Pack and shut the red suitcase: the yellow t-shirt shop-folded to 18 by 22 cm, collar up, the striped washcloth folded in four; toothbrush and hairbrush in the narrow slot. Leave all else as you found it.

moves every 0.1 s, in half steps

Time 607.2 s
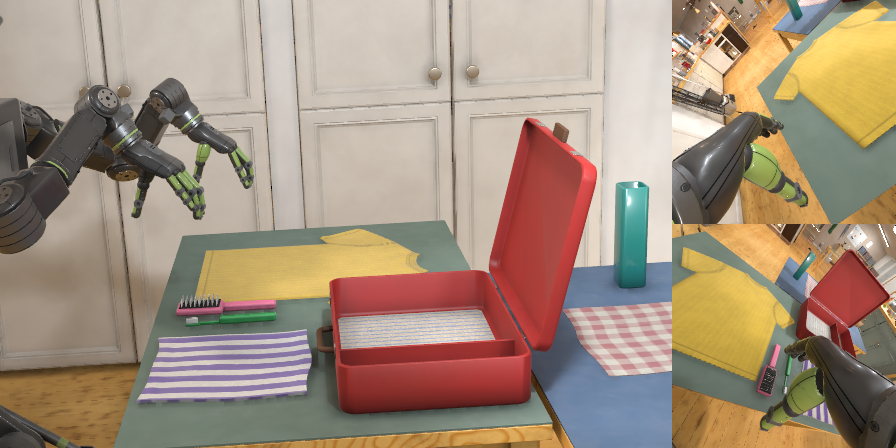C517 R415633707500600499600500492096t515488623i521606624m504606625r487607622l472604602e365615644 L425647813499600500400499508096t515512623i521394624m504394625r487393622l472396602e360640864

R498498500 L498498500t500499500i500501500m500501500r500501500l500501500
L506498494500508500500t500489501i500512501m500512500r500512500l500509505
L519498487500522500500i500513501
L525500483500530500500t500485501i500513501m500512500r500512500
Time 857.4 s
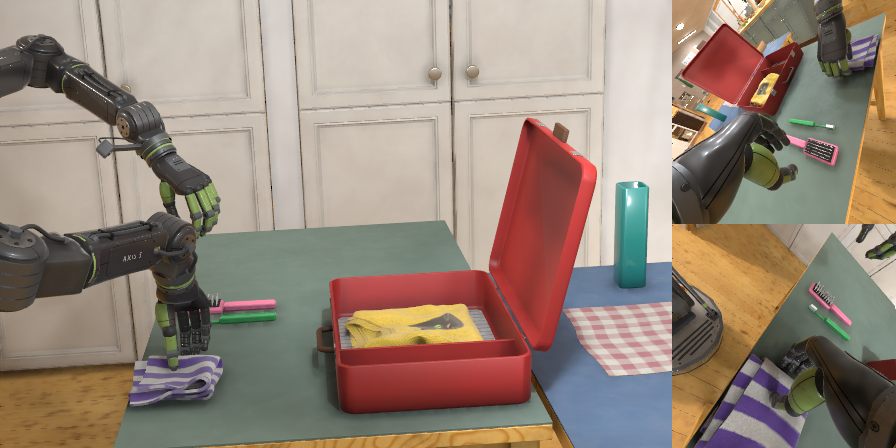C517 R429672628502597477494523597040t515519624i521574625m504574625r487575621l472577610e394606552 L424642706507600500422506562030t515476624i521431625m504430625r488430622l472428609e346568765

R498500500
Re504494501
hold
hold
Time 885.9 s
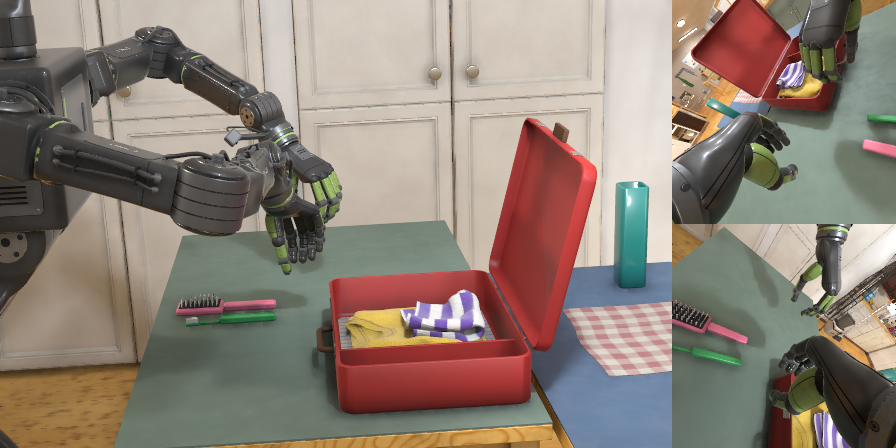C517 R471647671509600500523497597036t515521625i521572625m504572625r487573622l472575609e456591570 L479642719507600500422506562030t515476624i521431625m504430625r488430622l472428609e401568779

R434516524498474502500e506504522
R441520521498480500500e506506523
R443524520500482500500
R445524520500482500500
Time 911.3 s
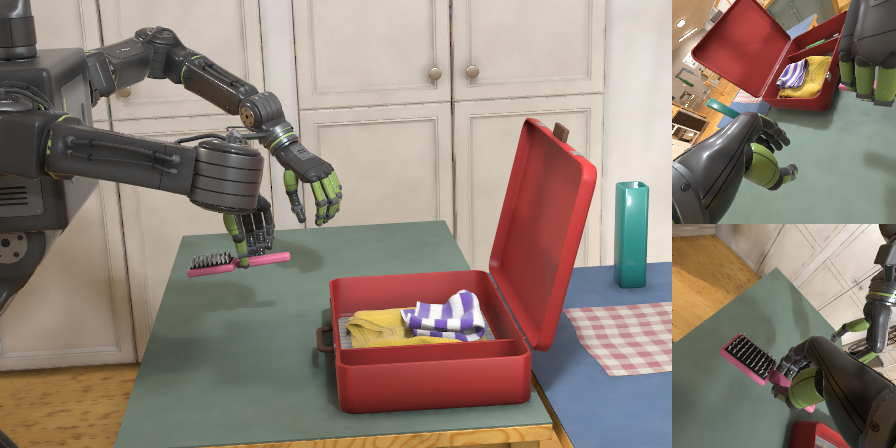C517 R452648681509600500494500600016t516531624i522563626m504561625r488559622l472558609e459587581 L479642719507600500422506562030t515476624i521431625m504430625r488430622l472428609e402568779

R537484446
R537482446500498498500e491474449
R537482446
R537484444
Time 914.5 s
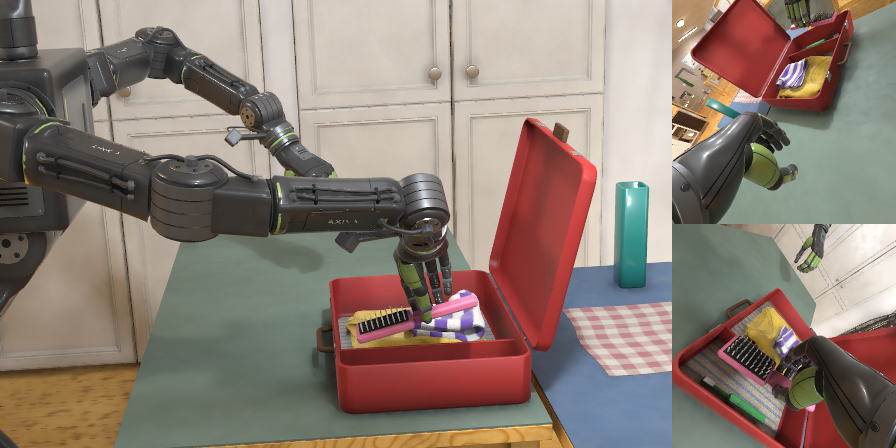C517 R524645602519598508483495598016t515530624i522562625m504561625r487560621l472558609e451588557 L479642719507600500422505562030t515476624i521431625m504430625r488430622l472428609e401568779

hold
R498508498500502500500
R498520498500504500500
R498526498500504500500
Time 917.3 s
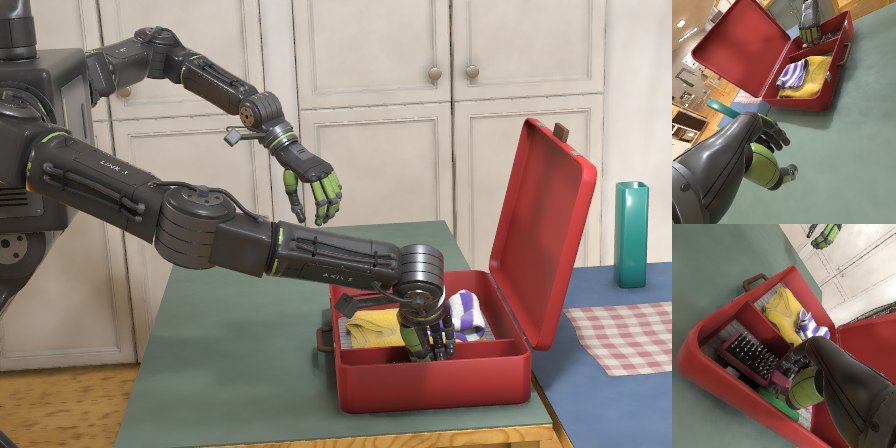C517 R524668601519598508489494599016t515531625i522562625m504562626r487560621l472558609e451599564 L479642719507600500422506562030t515476624i521431625m504430625r488430622l472428609e401569779

hold
Rt501520493i499488496m500495498
R498504500t501516495i499490497m500496498r501496499
Rt500513496i499491497r501497499
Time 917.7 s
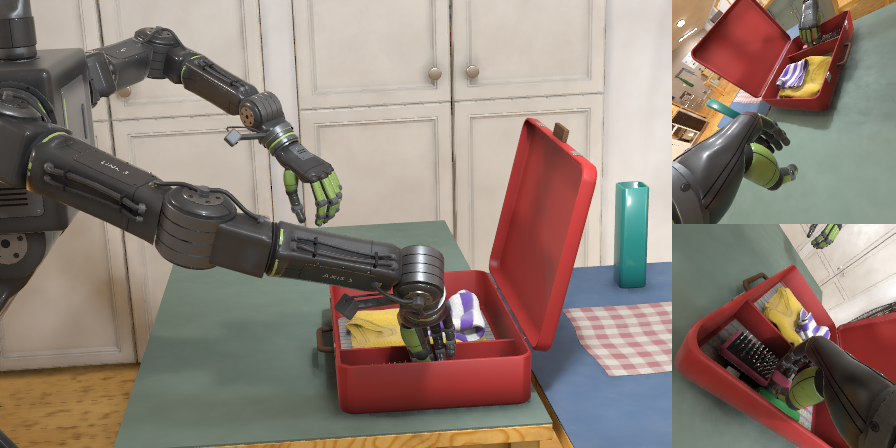C517 R524668601519598508489494599017t515531624i522563626m504562626r487559621l472558609e451599565 L479642719507600500422506562030t515476624i521431625m504430625r488430622l472428609e401569779

R496504499498500500500t500511497i499492498m500496498
R496504499t500509497i499493498r500499500
Rt501508498i499494498
Rm500496498r500499500
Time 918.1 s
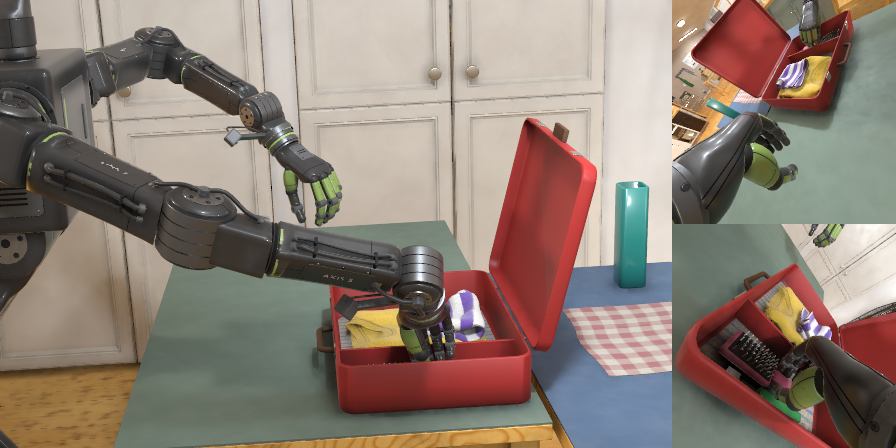C517 R524669602519598507489495599018t514530624i521563626m504563626r488559621l472558609e451600565 L479642719507600500422506562030t515476624i521431625m504430625r488430622l472428609e401569779

Rt502507499
Ri500495499
Rt502506499
R498502498
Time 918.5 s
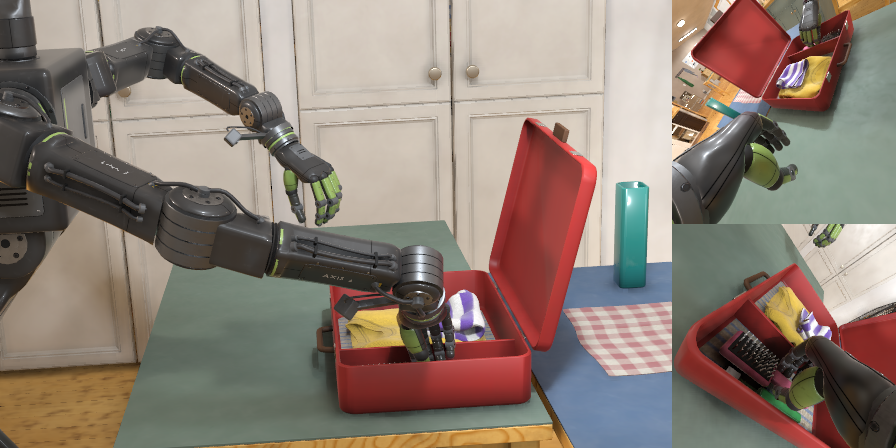C517 R524669602519598507489495599018t514530624i521563626m504563626r488559621l472558609e451600565 L479642719507600500422506562030t515476624i521431625m504430625r488430622l472428609e401569779

R498504498
R498506498
R496508497
R496508497i500494498
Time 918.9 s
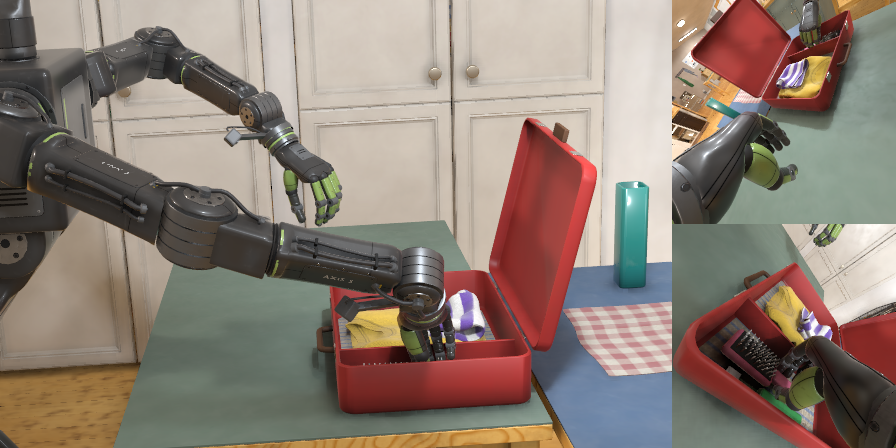C517 R524670602519598507489495599018t514530624i521563626m504564626r488558621l472558609e452600566 L479642719507600500422506562030t515476624i521431625m504430625r488430622l472428609e401569779

R496510497
R496510497500500500500
hold
hold
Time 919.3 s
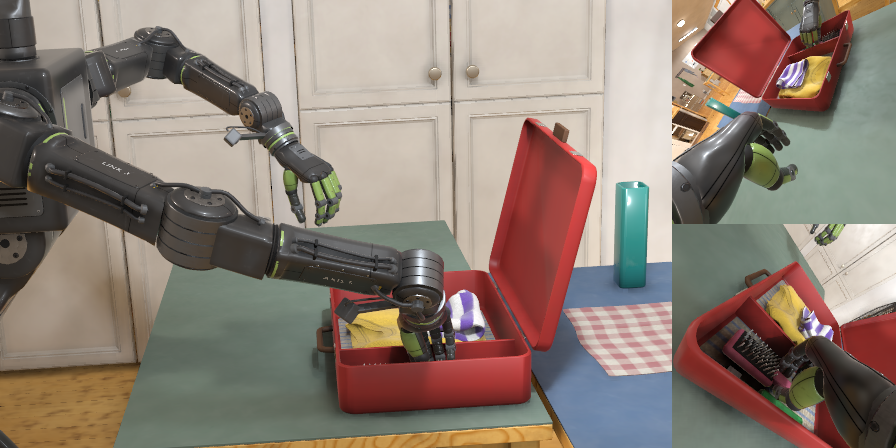C517 R525670602519598506489496599018t513530624i521563626m504564626r488558621l472558609e452600566 L479642719507600500422506562030t515476624i521431625m504430625r488430622l472428609e401569779

Rt502503499i500497499m500498499
R496504497498500500500t501500500i500499500m500499500
R496502497t500498500i500502500m500502500r500502500l500502500
R496498497t500496500i500504500m500504500r500505500l500505500
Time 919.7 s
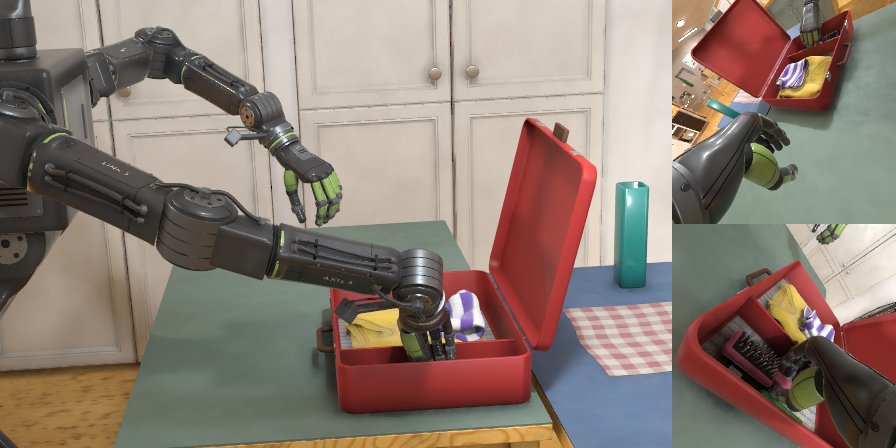C517 R524671601519598505489497599021t513529624i521565626m504565626r488559621l472559609e452600566 L479642719507600500422505562030t515476624i521431625m504430625r488430622l472428609e401569779

R496496497t501494500i500506499m500506499r500510500l499511500
R496494499500500500500m500506499r500510500l499511500
Rt501497500i500502500l500508500
Rl501504500
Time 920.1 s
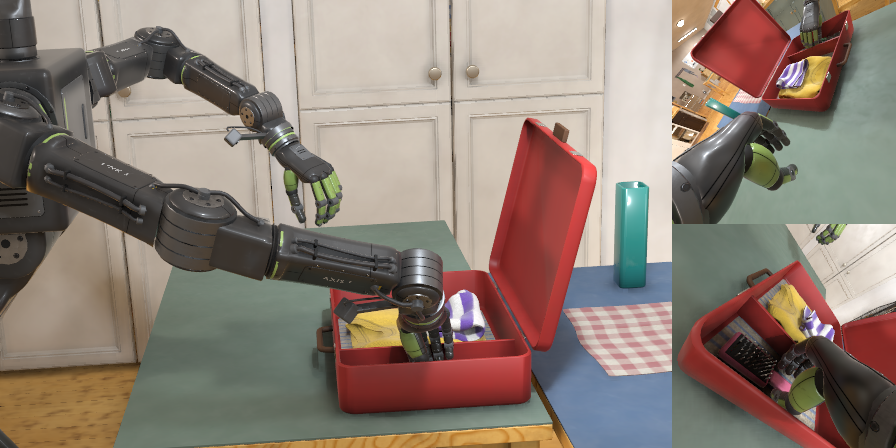C517 R524671601519598505490497599030t514524624i522570625m504569625r488569621l471570609e451600565 L479642719507600500422505562030t515476624i521431625m504430625r488430622l472428609e401569779

Rt501500500
R498496502498500500500
hold
Rm500504501
R498496502
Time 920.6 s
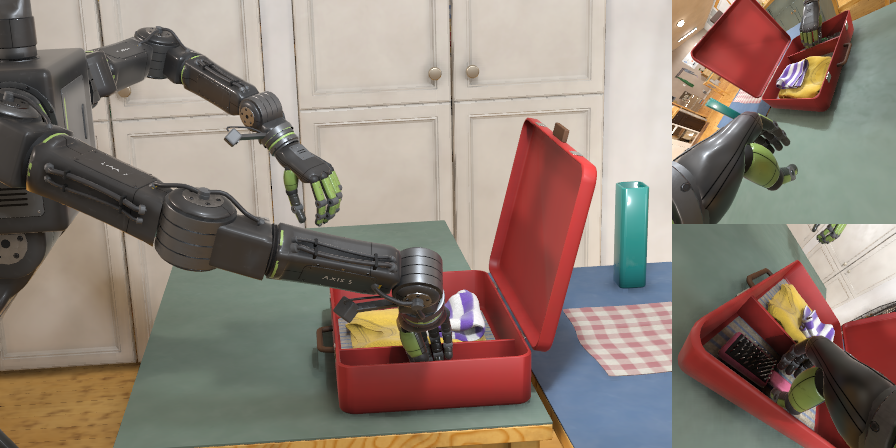C517 R524670601519598505490497599030t515524624i521569626m504569625r488570621l472572609e451600565 L479642719507600500422506562030t515476624i521431625m504430625r488430622l472428609e401569779

R498486502
R498476502t501500501
R498472502498500500500
R498474500m500499500
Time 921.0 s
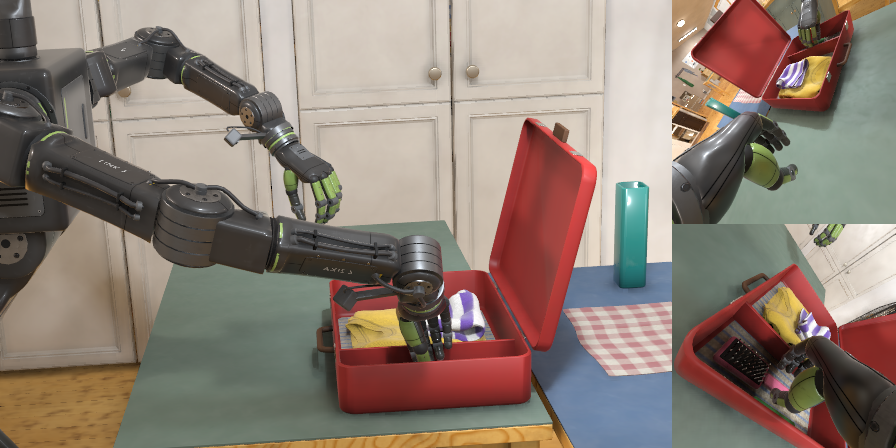C517 R524666602519598504490498599031t515524625i521569626m504572626r488570621l472572609e451598563 L479642719507600500422506562030t515476624i521431625m504430625r488430622l472428609e401569779

R498474498498500500500m500498500
R496474497498500500500m500497500e502480490
R496472497t499500500
R498472500
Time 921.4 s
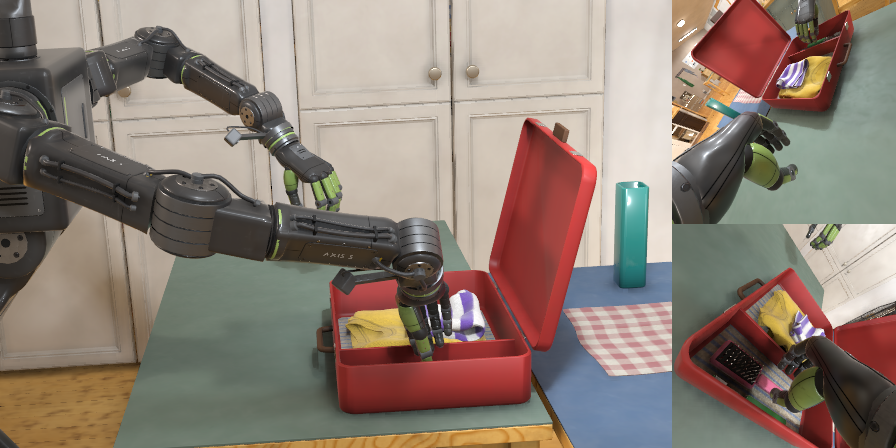C517 R524661601519598503490499599030t515524625i521569626m504569626r488570621l472572609e451594560 L479642719507600500422506562030t515476624i521431625m504430625r488430622l472428609e401568779

R498472500
R496472499498502498500
R496472499
R496472499
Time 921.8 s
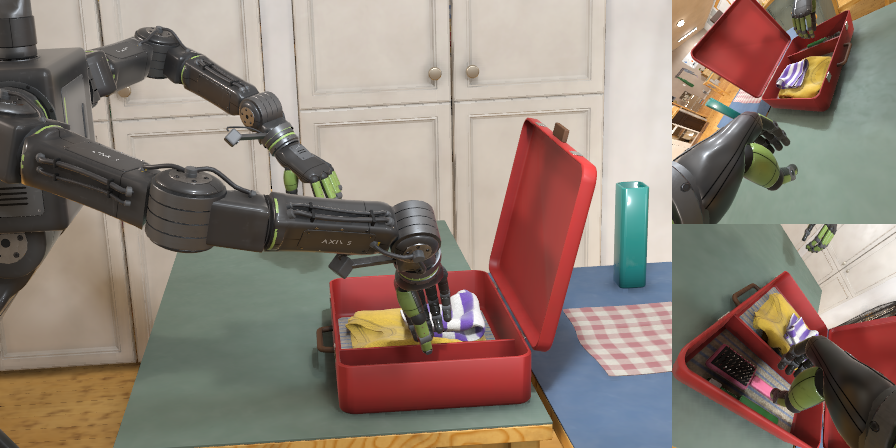C517 R524655601520598502491500600030t515524625i521569626m504569626r488570621l472572609e450592557 L479642719507600500422506562030t515476624i521431625m504430625r488430622l472428609e401568779

R498472500
R498472500498500498500
R498472502498502498500
R498472502498506498500
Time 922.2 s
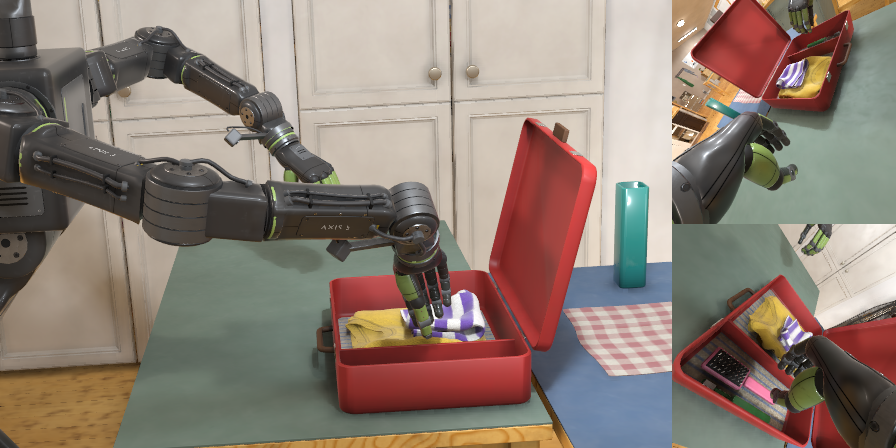C517 R524649602521598501492501600030t515524625i521569626m504569626r488570621l472572609e450589555 L479642719507600500422506562030t515476624i521431625m504430625r488430622l472428609e401568779

R495472503498506498500
R495472503499506496500
R497472504499506496500
R497472504498506498500
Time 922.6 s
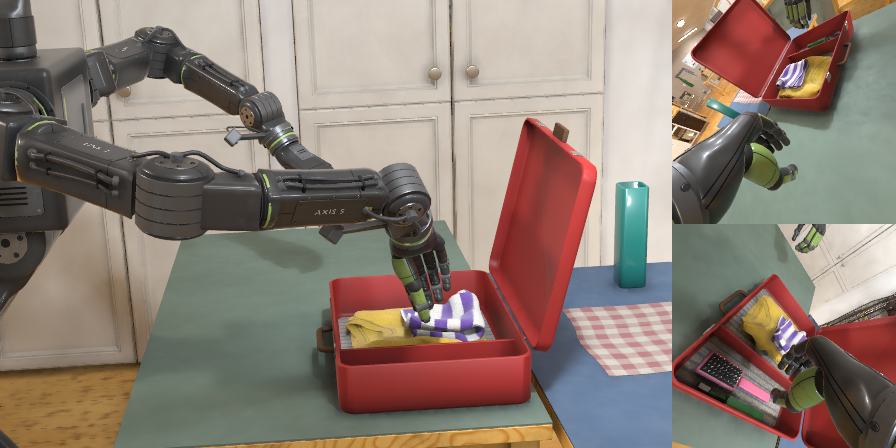C517 R524644602524597498497503600030t515524625i521569626m504569626r488570621l472572609e448586551 L479642719507600500422506562030t515476624i521431625m504430625r488430622l472428609e401568779

R497482504500504498500e501488496
Re498492498
hold
hold
hold
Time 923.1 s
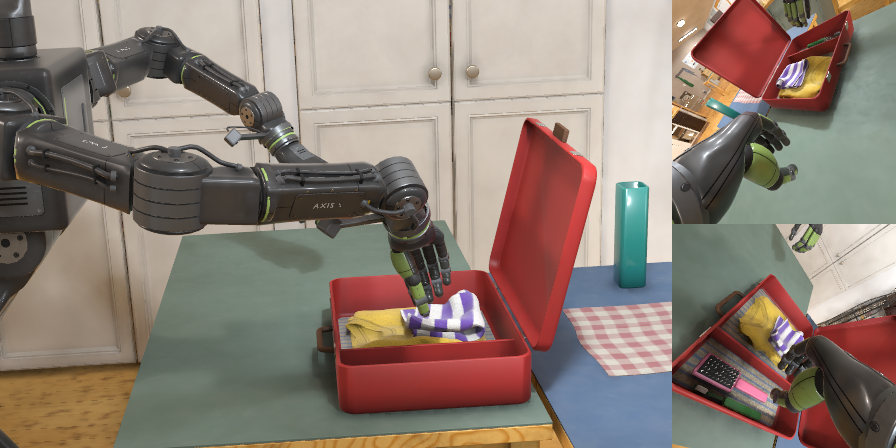C517 R524642603525597498498503600030t515524625i521569626m504569626r488570621l472572609e448584550 L479642719507600500422506562030t515476624i521431625m504430625r488430622l472428609e401568779

hold
R499474504504510499500t500490500i500510500m500510500r500510500l500509500
R500450510507520495500
R501438515507522493500l500508500
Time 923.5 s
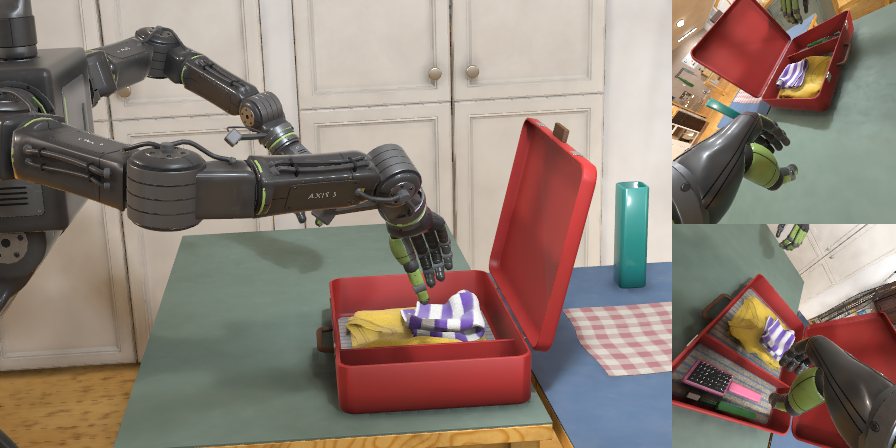C517 R525636604527596499507499600046t515516625i522578626m504578626r488578621l472580609e446582548 L479642719507600500422505562030t515476624i521431625m504430625r488430622l472428609e401568779

R499440514509522494500r500503500
R499440516509524494500
R501442515509524494500e489470484
R506446520511524494500
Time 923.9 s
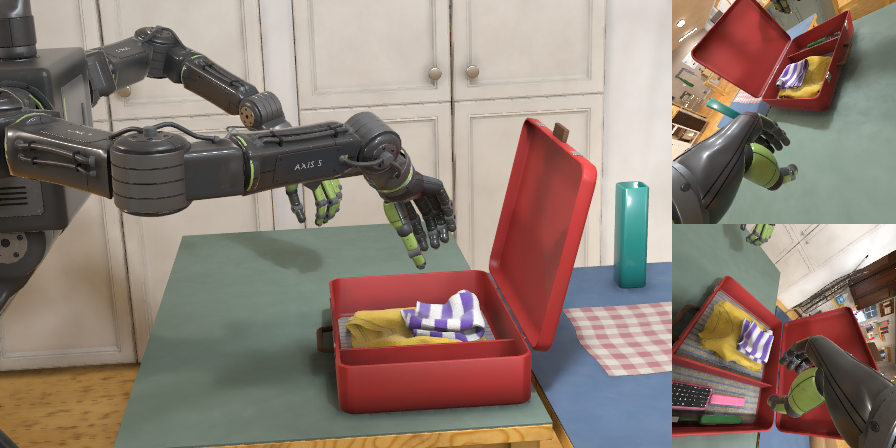C517 R526623608531595500525491596050t515515625i522579626m504579626r488580621l472582609e444577544 L479642719507600500422506562030t515476624i521431625m504430625r488430622l472428609e401568779

R510452522511526494500
R510454524511526494500
R512452525512528492500
R512454525512528492500
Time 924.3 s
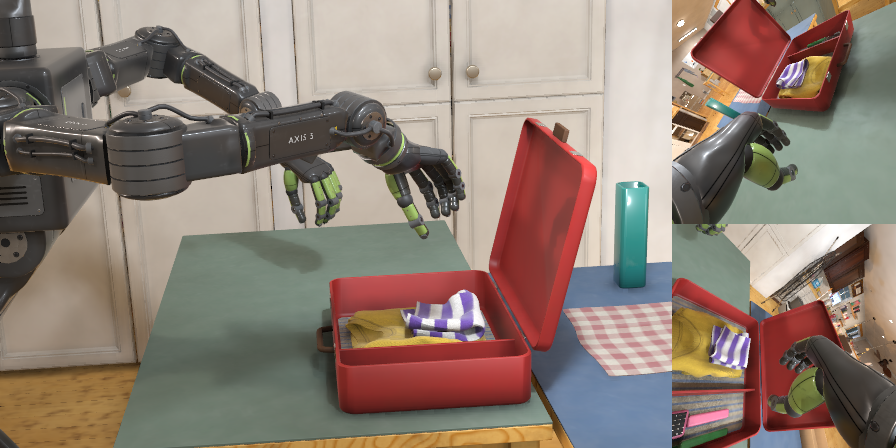C517 R529613613537593501543482588050t515515625i521579626m504579626r488580621l472582609e443572543 L479642719507600500422505562030t515476624i521431625m504430625r488430622l472428609e401568779

R509454526513526494500
R509454526513526494500e508470512
R510454524513528494500
R509452526514528492500
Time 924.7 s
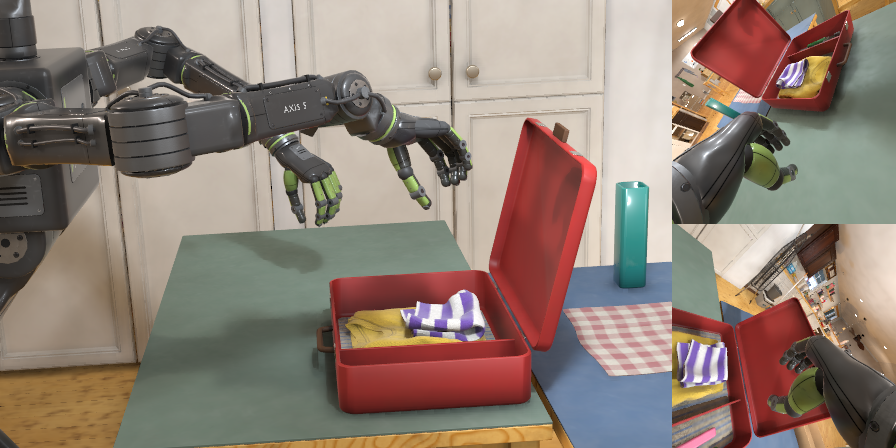C517 R531605618540591502557473577050t515515625i521579626m504579626r488580621l472582609e444566545 L479642719507600500422505562030t515476624i521431625m504430625r488430622l472428609e401568779

R511452527514526492500
R518460524513526494500
R526464523513526494500
R528468524513524494500
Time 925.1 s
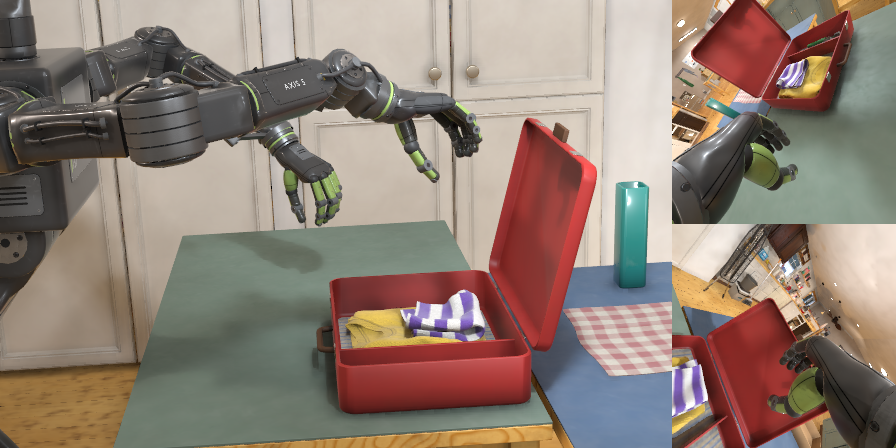C517 R536596624545589503569463562050t515515625i521579626m504579626r488580621l472582609e448564549 L479642719507600500422506562030t515476624i521431625m504430625r488430622l472428609e401568779

R528470522513524494500
R526470521516524493500
R526468523516524493500
R526468523513524494500
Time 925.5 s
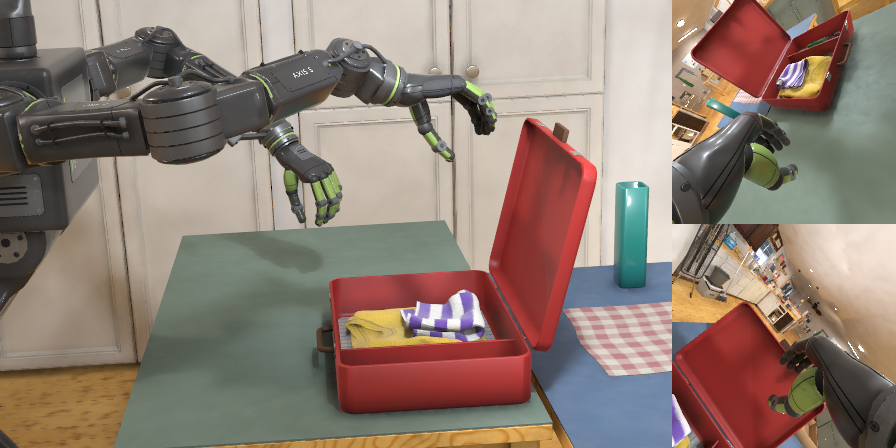C517 R544589630550586504578453541050t515515625i521579626m504579626r488580621l472582609e452565556 L479642719507600500422506562030t515476624i521431625m504430625r488430622l472428609e401568779

R526470523513524494500
R526470523513524494500
R528470522513524494500e519494548
R537476517511520494500e517492550
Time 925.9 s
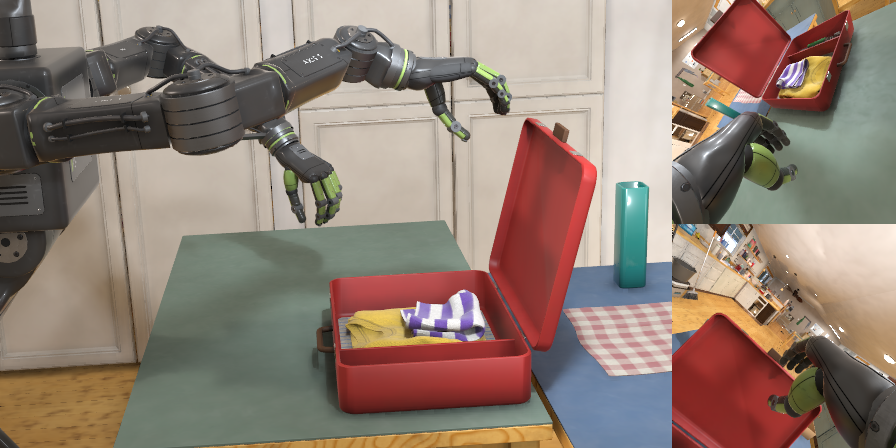C517 R549583635554584503581447524050t515515625i521579626m504579626r488580621l472582609e456564566 L479642719507600500422506562030t515476624i521431625m504430625r488430622l472428609e401568779

R545486511509514496500
R549492509509512498500
R551490510509512498500
R551490510509514496500
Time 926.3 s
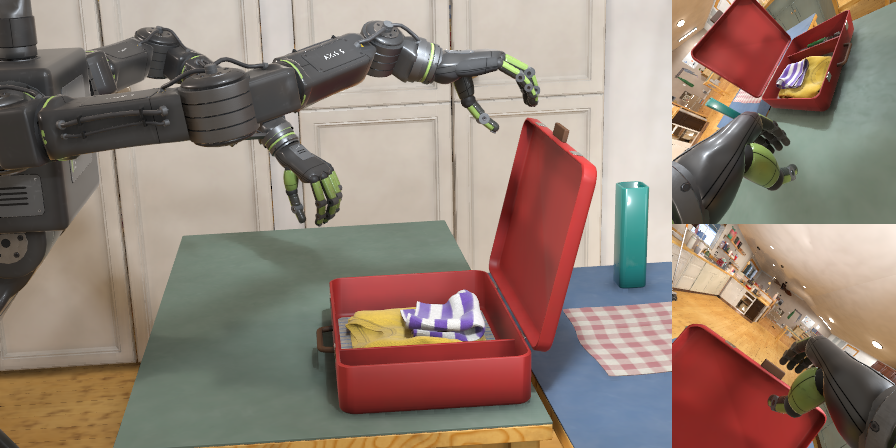C517 R562581638556583503582444510050t515515625i521579626m504579626r488580621l472582609e460564578 L479642719507600500422506562030t515476624i521431625m504430625r488430622l472428609e401568779

R545492509509512496500
R526494505505506497500
R506496499
hold
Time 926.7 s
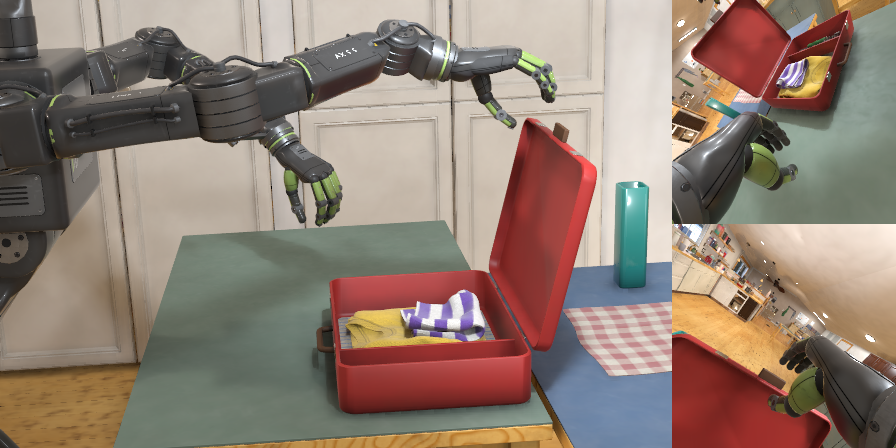C517 R567580640557582503582443505050t515515625i521579626m504579626r488580621l472582609e461564586 L479642719507600500422506562030t515476624i521431625m504430625r488430622l472428609e401568779

hold
hold
hold
hold
R496500497
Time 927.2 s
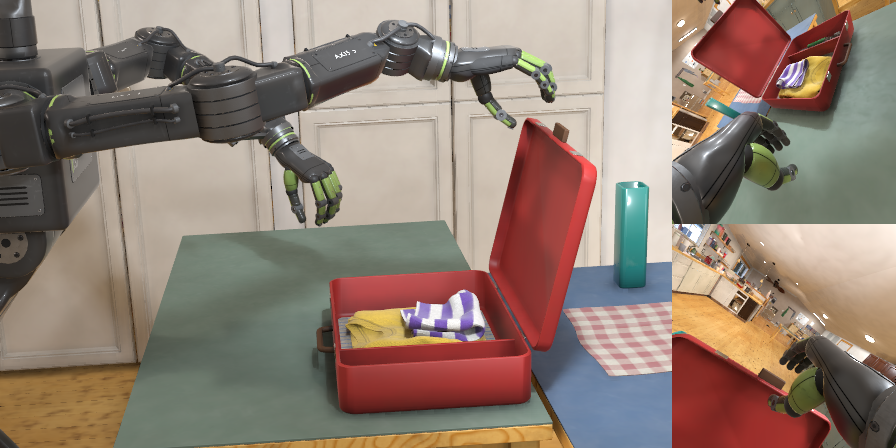C517 R567580640557582503582443505050t515515625i521579626m504579626r488580621l472582609e461565586 L479642719507600500422506562030t515476624i521431625m504430625r488430622l472428609e401568779

hold
R496498497
hold
hold
R506500499
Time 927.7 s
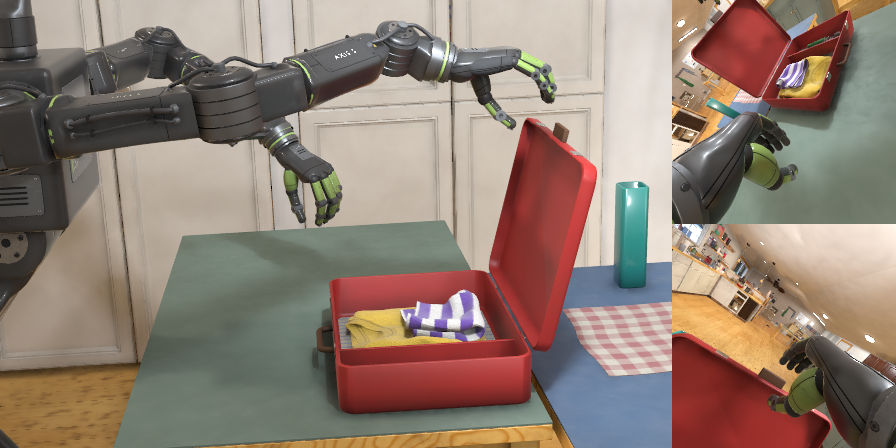C517 R567580640557582503582443505050t515515625i521579626m504579626r488580621l472582609e461565586 L479642719507600500422506562030t515476624i521431625m504430625r488430622l472428609e401568779

R514504501
R518508499500502498500
R518508499
R518506501500500498500
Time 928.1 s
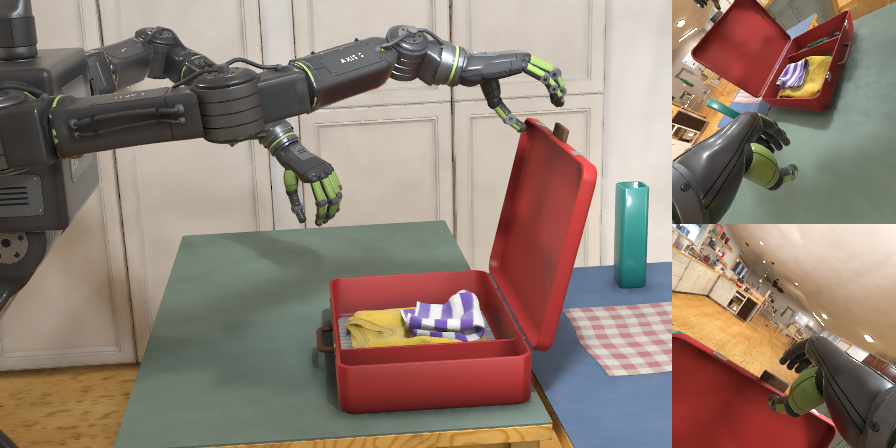C517 R571582640558582503581442505050t515515625i521579626m504579626r488580621l472582609e461566592 L479642719507600500422506562030t515476624i521431625m504430625r488430622l472428609e401568779

R518504501
R518506499
R516508499500500498500
R508512500
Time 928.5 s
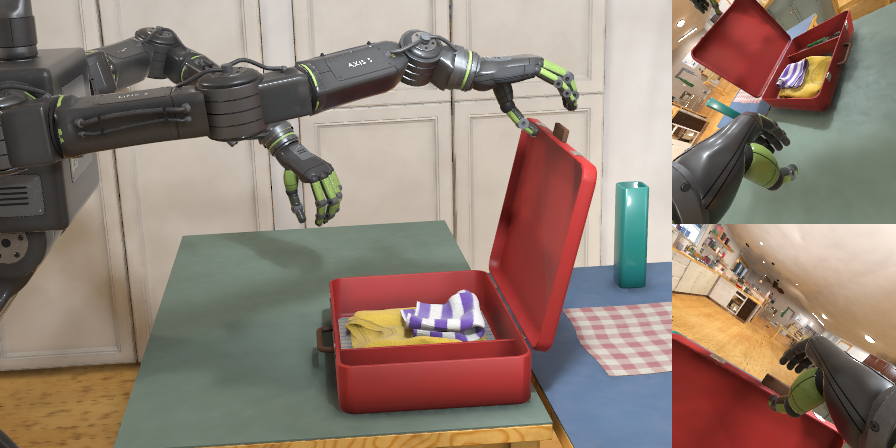C517 R576584641558581503581442505050t515515625i521579626m504579626r488580621l472582609e461567600 L479642719507600500422506562030t515476624i521431625m504430625r488430622l472428609e401568779

R500516498
R499520496
R499520496
R498510498
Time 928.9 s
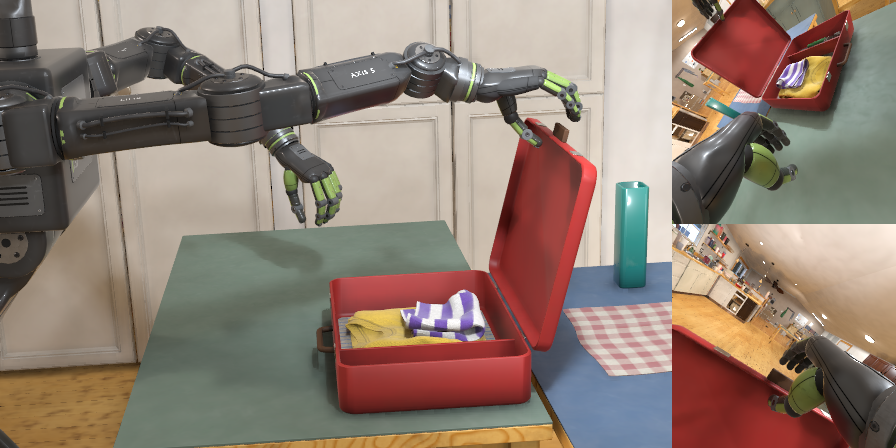C517 R577588641559581503581441505050t515515625i521579626m504579626r488580621l472582609e461569601 L479642719507600500422506562030t515476624i521431625m504430625r488430622l472428609e401568779

hold
hold
hold
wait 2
R495498495
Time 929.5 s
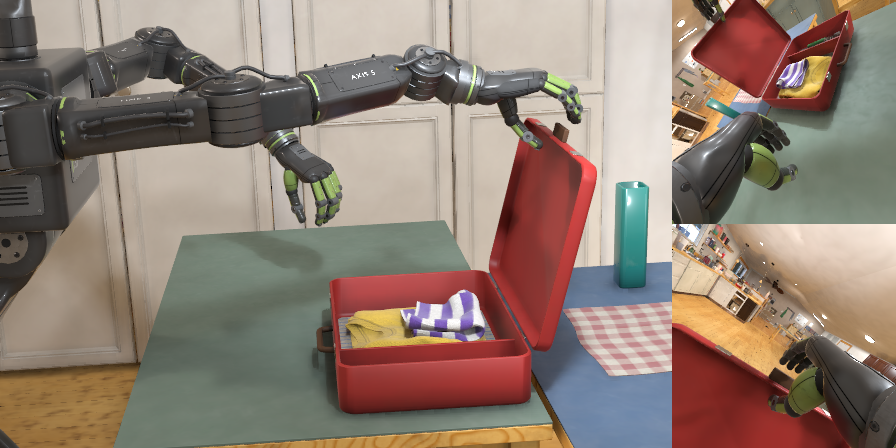C517 R577589641559581503581441505050t515515625i521579626m504579626r488580621l472582609e461569601 L479642719507600500422506562030t515476624i521431625m504430625r488430622l472428609e401568779

hold
R495496495
R494496497
hold
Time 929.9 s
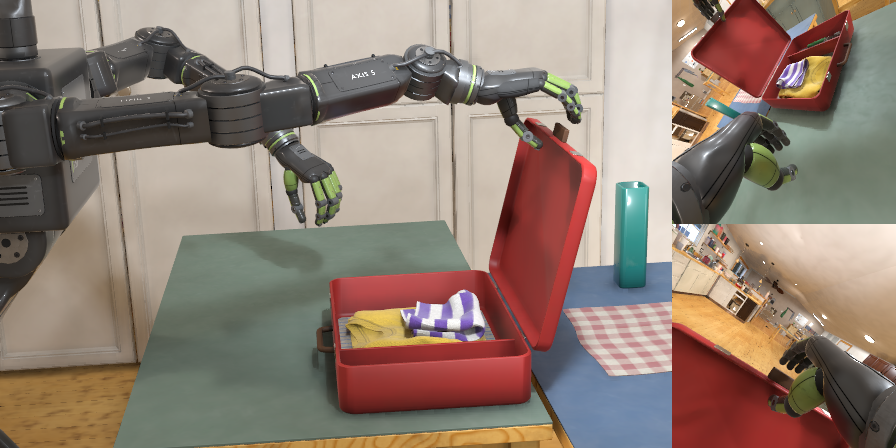C517 R577589641559581503581441505050t515515625i521579626m504579626r488580621l472582609e462569601 L479642719507600500422506562030t515476624i521431625m504430625r488430622l472428609e401568779

hold
R494500497t500513500i500488500m500488500r500488500l500489500
R494502497
R493504495t500505500i500491500m500492500r500492500l500494500
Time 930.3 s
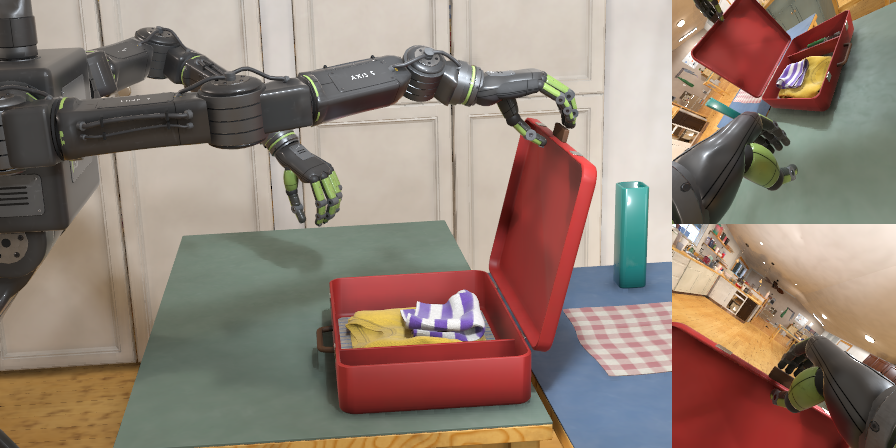C517 R577589641559581503581441505029t515525625i522570626m504570626r488570621l472572610e462570600 L479642719507600500422506562030t515476624i521431625m504430625r488430622l472428609e401568779

R493502495500500502500t501507498i499497499m500498499r500495500l500495500
R493504497t501509498i499496499m500498499r500496500l500495500
R494502499t501512497i499495499r500499500l500497500
R494504497t501510498m500498499r500498499l500497500
